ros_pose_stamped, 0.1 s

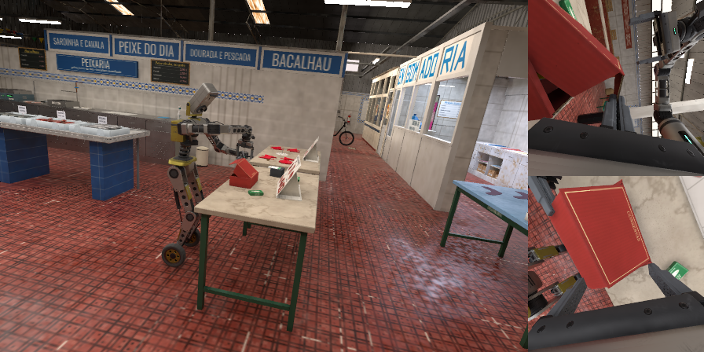R 495 -90 250, -6 16 -99, 97 -24 -10, 110. L 411 99 169, -5 -100 0, -37 2 93, 3. Base. Camera 937 -2301 711, -12 96 -26, 98 15 10
right_pose: {position: {x: 0.4947, y: -0.0899, z: 0.2499}, orientation: {x: -0.787, y: -0.611, z: -0.024, w: 0.082}}
right_gripper: {position: 0.1096}
left_pose: {position: {x: 0.4109, y: 0.0990, z: 0.1687}, orientation: {x: 0.690, y: -0.153, z: 0.116, w: 0.698}}
left_gripper: {position: 0.0026}
base: {forward: 0.0000, left: 0.0000, turn_left: 0.000}

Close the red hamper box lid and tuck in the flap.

right_pose: {position: {x: 0.4965, y: -0.0407, z: 0.2318}, orientation: {x: -0.739, y: -0.665, z: 0.058, w: 0.089}}
left_pose: {position: {x: 0.4158, y: 0.0982, z: 0.1617}, orientation: {x: 0.675, y: -0.209, z: 0.179, w: 0.685}}
left_gripper: {position: 0.0039}
base: {forward: 0.0001, left: 0.0000, turn_left: 0.000}
